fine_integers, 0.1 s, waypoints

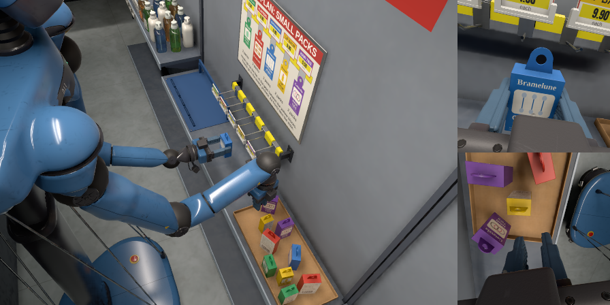R 569 -141 948, 0 1 -100, -94 -33 0, 22. L 557 161 948, 100 0 0, 0 -100 0, 56. Base. Camera 177 -697 1988, 28 59 -76, 93 -38 4
56899,-14144,94799,-25571,18204,79,2176,55742,16068,94762,22209,68,22189,5648,0,0,0

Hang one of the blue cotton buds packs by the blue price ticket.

58655,-15290,94291,-26260,17224,61,2176,56390,17571,95230,22251,209,22243,5293,10,-19,0
